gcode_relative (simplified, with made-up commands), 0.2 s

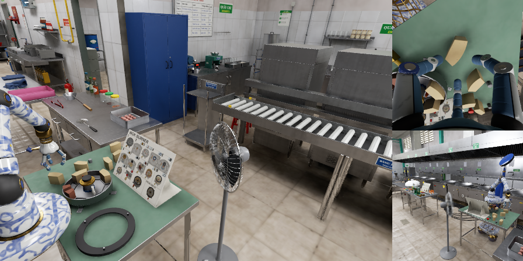R 195 444 124, 0 0 -100, 65 76 0, 64, tips 0 -40 146, 34 20 147, -34 20 147. Base. Camera 275 -875 880, 50 74 -44, 84 -55 3

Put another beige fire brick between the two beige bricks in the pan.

G91 G1 X-2.7 Y1.7 Z-13.9 A-0.1 B0.2 C0.6 S63.8
